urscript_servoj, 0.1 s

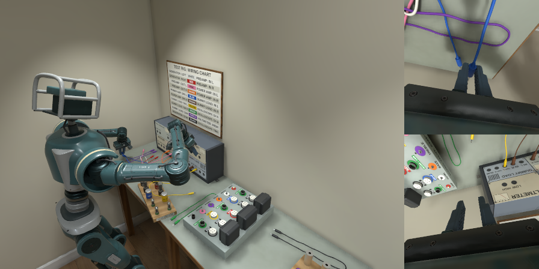R joints 94 49 -81 110 71 -86 60, 529 -200 1114, 49 0 -87, 0 100 0, 28. L joints 14 67 -28 109 44 -97 118, 372 470 878, 0 40 -92, -100 -1 -1, 14. Torso joints 445. Base. Camera -146 -1116 1779, 56 70 -44, 77 -64 -2
servoj([1.6357, 0.8541, -1.4084, 1.9113, 1.2346, -1.4961, 1.0463]) # right
rq_move(191) # right
servoj([0.2505, 1.1734, -0.4933, 1.8946, 0.7743, -1.6857, 2.0594]) # left
rq_move(224) # left
set_torso([0.445])
set_base([0.000, 0.000, 0.0000])

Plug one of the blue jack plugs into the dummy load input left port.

servoj([0.3412, 1.1681, -0.5424, 1.9840, 0.7834, -1.7416, 1.9936]) # left
rq_move(255) # left
set_base([0.000, 0.000, -0.0003])
